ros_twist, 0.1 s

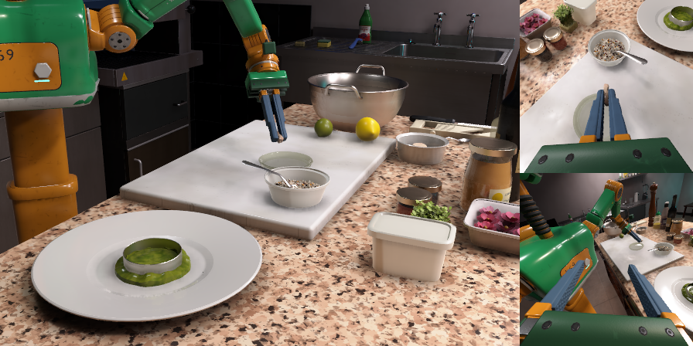R 283 -56 316, -48 84 -26, 87 40 -30, 80. L 241 467 103, 68 -2 -74, -4 -100 -1, 7. Camera 1259 77 418, -89 31 -34, 32 95 1

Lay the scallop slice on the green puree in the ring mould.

right_twist: {linear: {x: 0.000, y: 0.000, z: 0.000}, angular: {x: 0.00, y: 0.00, z: 0.00}}
right_gripper: {position: 0.080}
left_twist: {linear: {x: 0.140, y: -0.150, z: 0.066}, angular: {x: -0.01, y: 0.00, z: -0.18}}
left_gripper: {position: 0.008}
